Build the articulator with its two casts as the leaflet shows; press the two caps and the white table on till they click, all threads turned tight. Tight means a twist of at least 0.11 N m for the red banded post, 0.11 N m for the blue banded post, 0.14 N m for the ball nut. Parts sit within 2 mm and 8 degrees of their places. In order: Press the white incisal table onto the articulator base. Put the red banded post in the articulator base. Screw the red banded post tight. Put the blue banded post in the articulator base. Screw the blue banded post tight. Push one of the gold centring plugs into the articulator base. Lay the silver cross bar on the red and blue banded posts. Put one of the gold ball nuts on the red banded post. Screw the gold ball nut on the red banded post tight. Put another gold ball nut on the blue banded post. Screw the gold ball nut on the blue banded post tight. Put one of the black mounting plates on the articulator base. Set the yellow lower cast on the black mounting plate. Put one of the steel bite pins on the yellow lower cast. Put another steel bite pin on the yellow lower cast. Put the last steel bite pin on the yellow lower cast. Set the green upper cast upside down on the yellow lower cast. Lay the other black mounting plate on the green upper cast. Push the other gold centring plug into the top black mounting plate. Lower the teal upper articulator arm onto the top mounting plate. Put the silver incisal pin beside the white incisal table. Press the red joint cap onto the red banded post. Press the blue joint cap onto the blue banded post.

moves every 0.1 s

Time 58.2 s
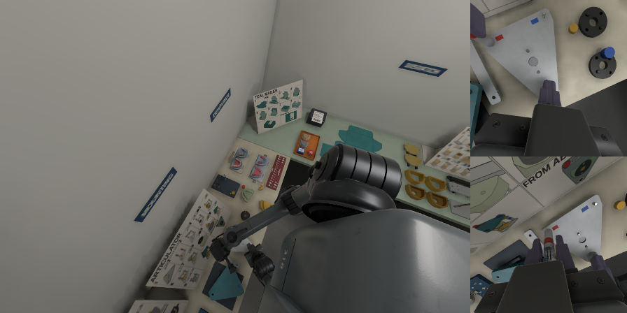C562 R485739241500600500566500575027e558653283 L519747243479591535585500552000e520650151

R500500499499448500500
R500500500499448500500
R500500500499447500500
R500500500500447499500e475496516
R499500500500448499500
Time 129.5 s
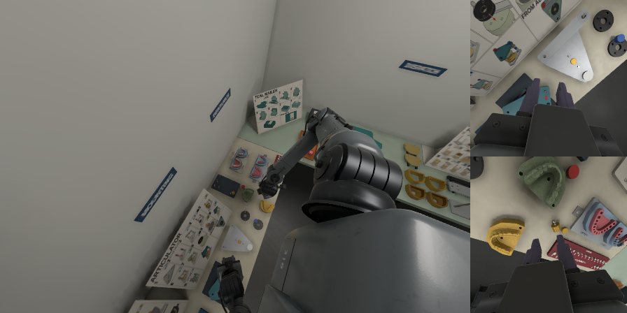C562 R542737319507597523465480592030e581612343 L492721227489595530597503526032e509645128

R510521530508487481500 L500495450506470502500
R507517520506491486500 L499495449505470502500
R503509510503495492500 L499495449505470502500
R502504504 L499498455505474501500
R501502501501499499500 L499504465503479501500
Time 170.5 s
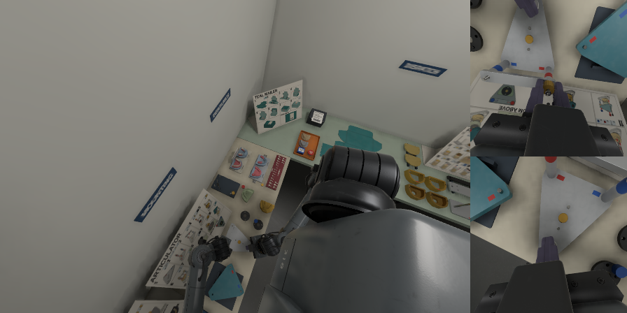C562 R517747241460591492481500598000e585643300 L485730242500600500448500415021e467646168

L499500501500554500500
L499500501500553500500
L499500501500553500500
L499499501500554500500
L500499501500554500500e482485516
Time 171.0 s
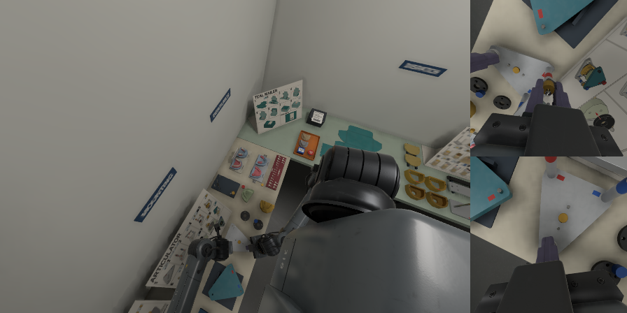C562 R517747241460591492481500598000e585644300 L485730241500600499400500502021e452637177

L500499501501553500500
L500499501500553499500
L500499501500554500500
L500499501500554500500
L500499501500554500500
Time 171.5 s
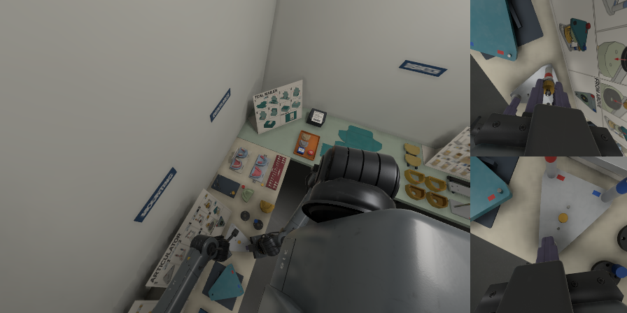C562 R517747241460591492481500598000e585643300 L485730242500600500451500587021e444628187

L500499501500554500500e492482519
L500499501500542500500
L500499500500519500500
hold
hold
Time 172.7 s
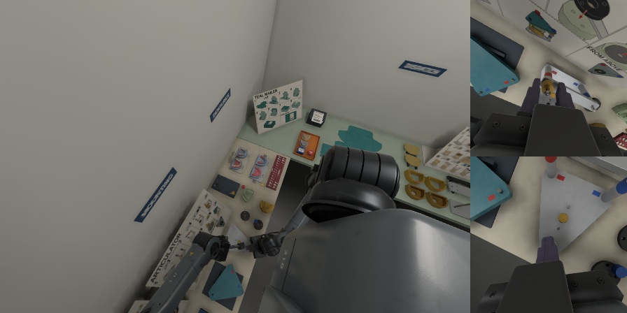C562 R517747241460591492481500598000e585644300 L485730242500600500507500600031e442622194

L500501500500477500500
L500500500500457500500
L500500499500448500500
L500500499500446500500
L500500499500446500500
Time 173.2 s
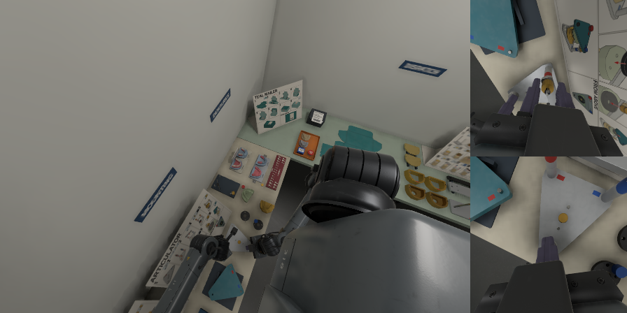C562 R517747241460591492481500598000e585644300 L485730242500600500429500570031e445630186

L500500499500447500500e515520479
L500501499500447500500
L501501499500447501500
L500500500500447501500
L500500500500446500500
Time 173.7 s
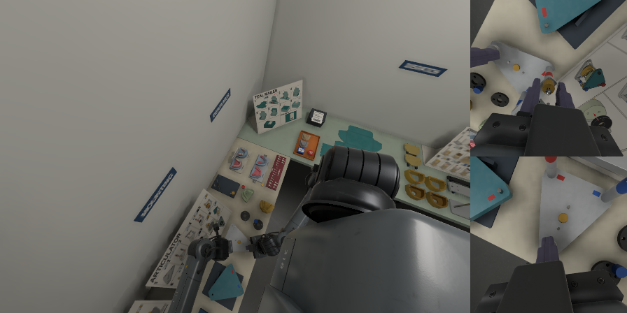C562 R517747241460591492481500598000e585643300 L485730242501600500403500476031e454639176

L500500500500446500500
L500500499500447501500e525516484
L500501499500447501500
L500501499500447500500
L499500500500447500500
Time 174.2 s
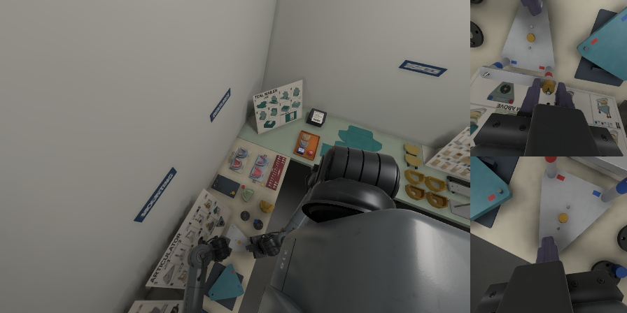C562 R517747241460591492481500598000e585643300 L485730242501600500471500404031e468647167

L500500500500450501500
L501500499500469501500
hold
L499500500500499500500
L499500500500500500469
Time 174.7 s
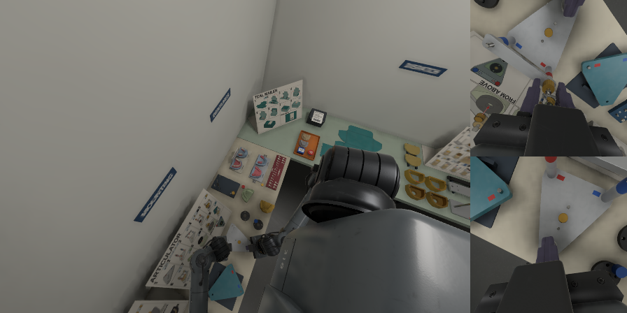C562 R517747241460591492481500598000e585643300 L485730242500600500509500400031e476650164

hold
hold
hold
hold
hold
L500500500500504500500
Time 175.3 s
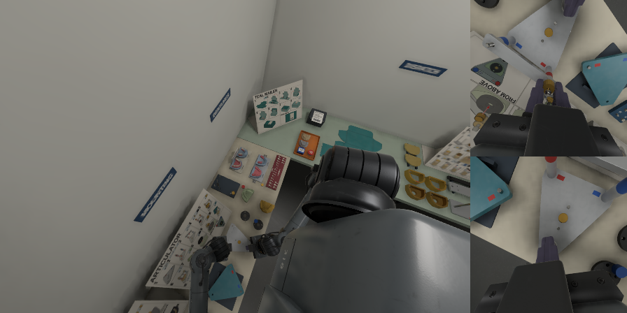C562 R517747241460591492481500598000e585643300 L485730242500600500509500400021e476650164

L500500500500523500500
L500500500500544500500e477491511
L500500500500553500500
L500500500500554500500
L500500500500553500500
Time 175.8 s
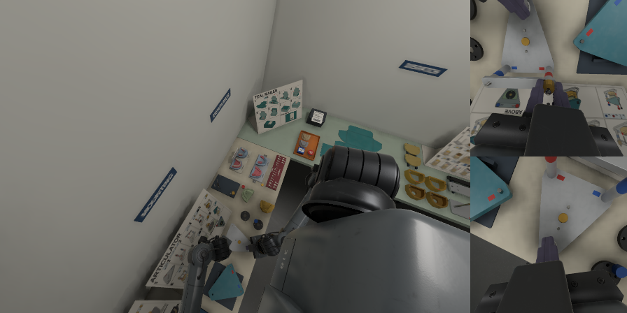C562 R517747241460591492481500598000e585643300 L485730242500600500437500422021e463645170

L500500500500553500500
L500500500500553500500e479486515
L500500500500553500500
L500499500500554500500
L500499500500554500500
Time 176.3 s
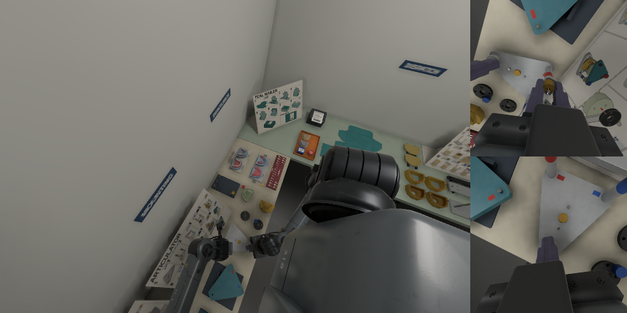C562 R517747241460591492481500598000e585643300 L485730242500600500401500514021e451636178

L500499500500554500500
L499499500500554500500
L499499500500554500500e488484518
L499499500500555500500
L500499501500555500500
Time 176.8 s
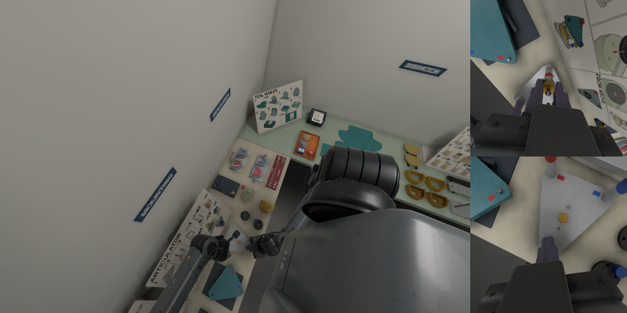C562 R517747241460591492481500598000e585643300 L485730242500600500460500592022e443627189

L500499501500551500500
L500499500500531500500
L501499499500511500500
hold
hold
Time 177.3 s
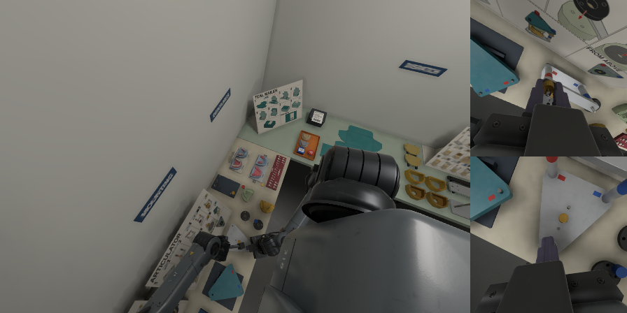C562 R517747241460591492481500598000e585643300 L485730242500600500508500600021e441621194

L501499499500501499511
hold
hold
hold
hold
hold
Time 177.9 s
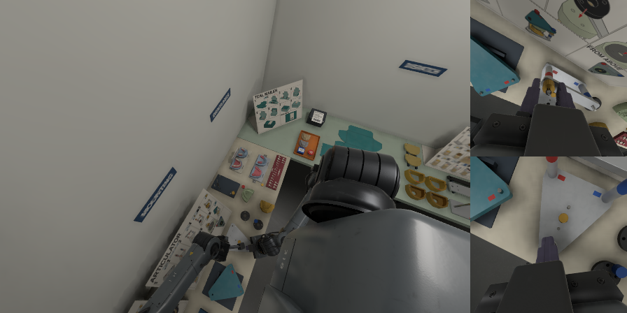C562 R517747241460591492481500598000e585643300 L485729242500600500509500600032e441621194

R500501500 L499499500
R500499500 L499496500
R499496506500500499536 L500489500500499500500
R496491515500500498500 L500482499500497501500
R493491527501500496500 L500482497499490501500
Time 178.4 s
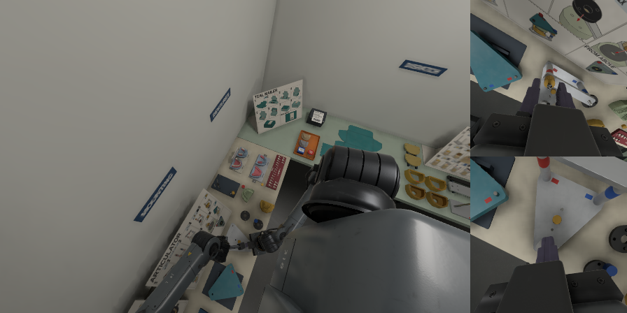C562 R515744246462592493481500598000e584642303 L483723242500600500505500600032e438619195

R491494537501500494500 L501487495498481500500
R490497544501500493500 L502493491497473500500
R490498547501500493500 L501497489496468501500e506513488
R490498547501500493500 L502500489496465501500
R490498546501499492500 L502500489496464501500
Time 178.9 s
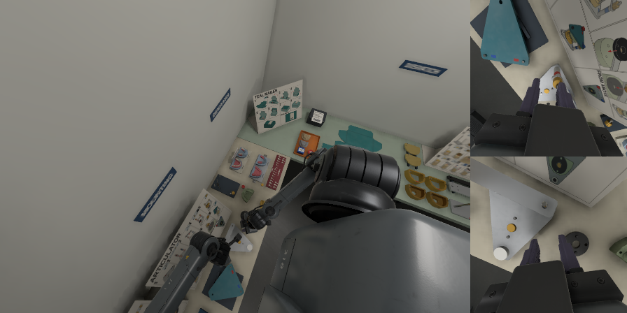C562 R510743270475597495481500598036e584637316 L486721236501600494449506586032e441624188

R489499547502499492500 L502499489496465501500e503505494
R489499548502500493500 L502500489496465501500e497495502
R490498547501500493500 L502500488496465501500e495494502
R490498546501500492500 L502499489496465501500e496496498
R489498546501500492500 L502499488496464501500e497498495
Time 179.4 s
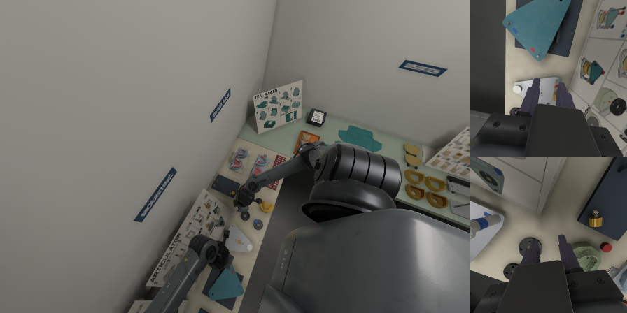C562 R504742297489599498480500598036e578634323 L487720230506599488407510535032e440624186

R489498546501500492500 L502499489496464501500e496497494
R491499543501500493500 L503500490496465501500e496498493
R492500536501499494500 L502499490496465501500e498503488
R495501526501500495500 L503499489496464501500
R497502514 L503499489496464501500
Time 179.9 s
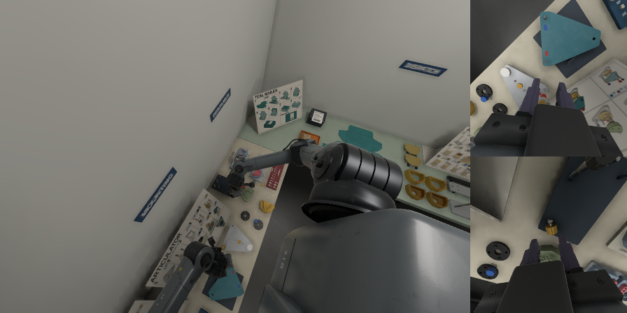C562 R500741316499600500481500598036e567635326 L488720224513598487406508466032e438624180

R499502505 L503500489496465501500
R499501501 L503500489496465501500
L502500490496465501500
R500501500 L502499490497465501500
L503499491498465500500
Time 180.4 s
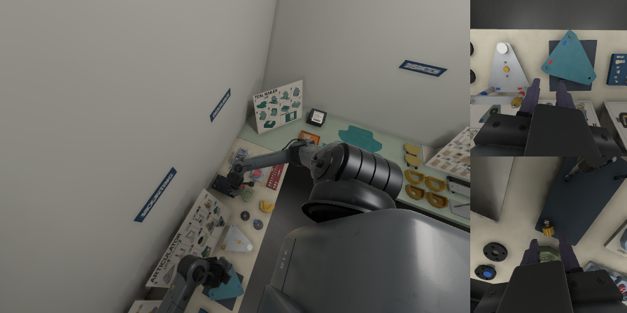C562 R500742317500600500481500598036e566635326 L490719218519598491448502414032e440628167

L503500491499465499500
L502500492500464499500
L502499492502465498500e510503455
R501500500 L502499492503465498500
L502499491504465498500
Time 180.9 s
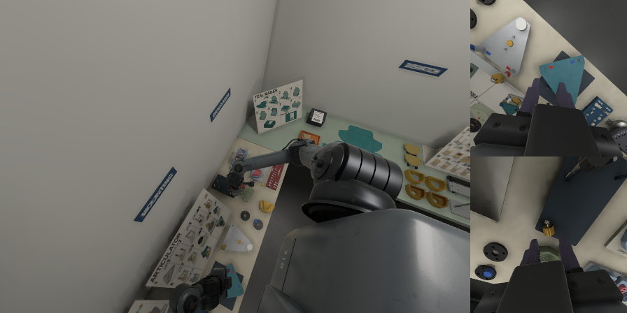C562 R500742317500600500480500598036e567635326 L491719214523597508515505401032e444630145

L501499493504465498500
L500499492504465498500
L500499492504465498500
L500499492504465498500
L500500492504465498500
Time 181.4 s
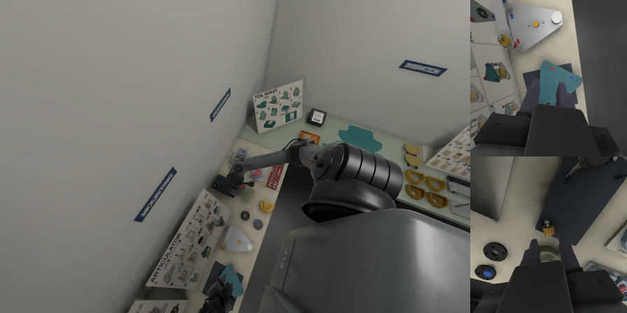C562 R500742317500600500481500598036e567635326 L491718209514595528574509433032e454626122

L500500492504464498500
L500499491504464499500e519493476
L499499491503465499500
L499499491504465498500
L499499491504465498500
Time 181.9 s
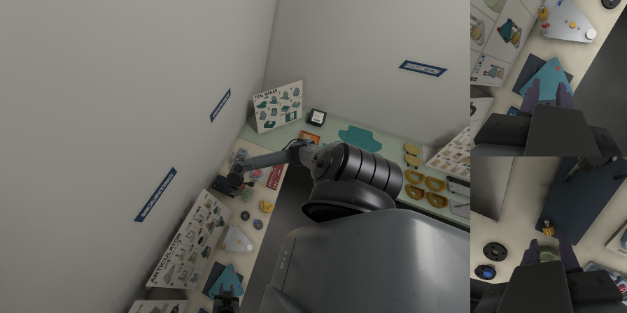C562 R500742317500600500481500598036e567635326 L491718204495593537600507496032e465624110

L499499489503465499500
L499499490504465499500
L500500490504465499500
L499500489503465499500
L500502490503469499500e523513505
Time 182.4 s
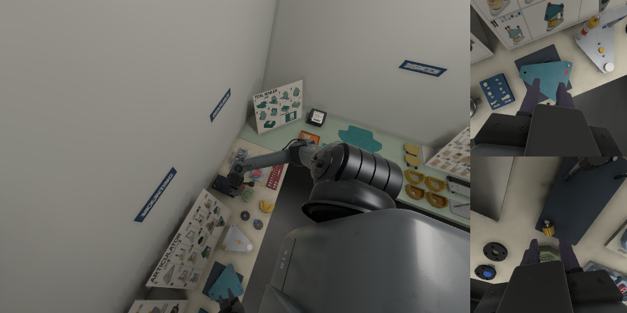C562 R500742317500600500481500598036e566635326 L490718198474591532580502560032e479628107

L501507492503475499500e518512507
L500509496502483499500
L500508499500492500500
L500505499500497500500
hold
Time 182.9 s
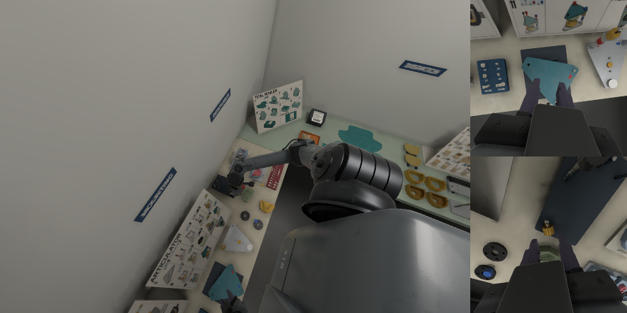C562 R500742317500600500481500598036e567635326 L490721196468591528565500576032e485632109

hold
hold
L500500501
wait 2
L500501501
hold
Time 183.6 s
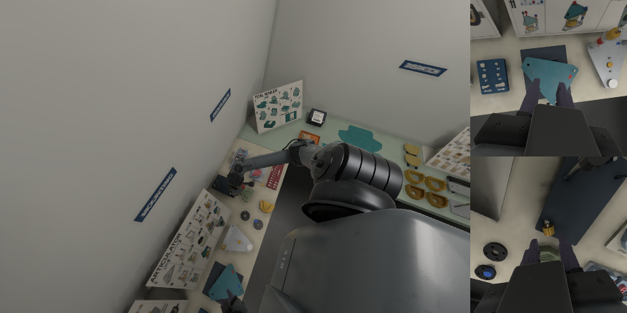C562 R500742317500600500481500598036e567635326 L490721196468591528565500576032e485632109

hold
hold
R500502500
R500505501500499499500
R499510501
R499514501
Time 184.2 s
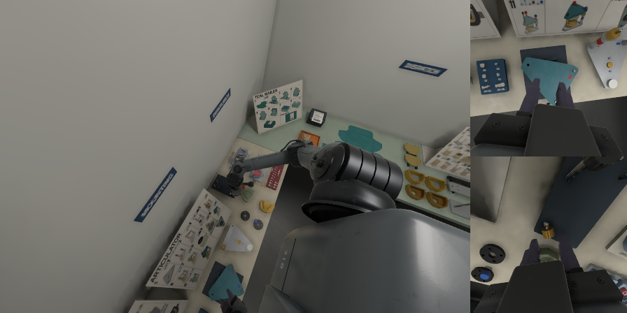C562 R499745317501600500480501598036e565636326 L490721196468591528565500576032e485632109

R500515501
R500513501
R500509500
R500505500
hold
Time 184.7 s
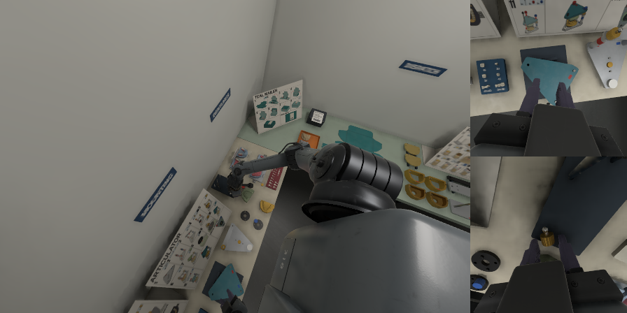C562 R500751317501600500480500598036e563638324 L490721196468591528565500576032e485632109

hold
R500500500500499500464
hold
hold
hold
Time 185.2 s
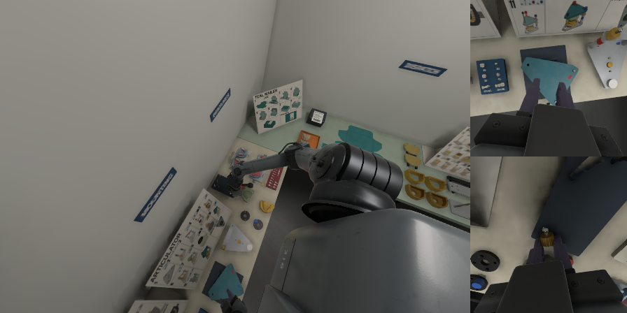C562 R499751317501600500479500598021e563638324 L490721196468591528565500576032e485632109

hold
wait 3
R500496500 L500498501500501500500
R500492500 L500495503501504499503
R500482500 L500493511504510497500
R500471500 L499490519507517495500
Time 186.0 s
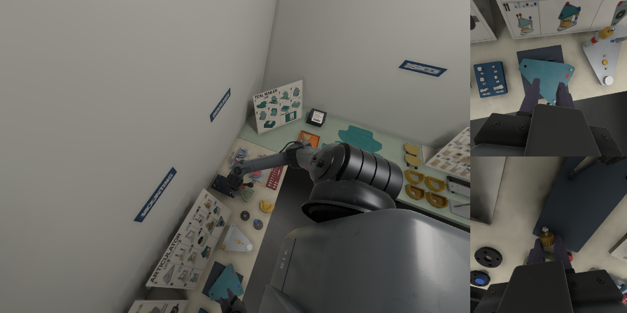C562 R499746318501600500479500598020e564636325 L489719199473591532571496570032e480630109

R499461499 L499490526510525492500e459478495
R499458496499499501500 L501491529511530490500e455479500
R498465483495496502500 L502491529512532489500e461484506
R500475469491493503500 L505491529512533489500
R499486455487490505500 L503491527512533489500
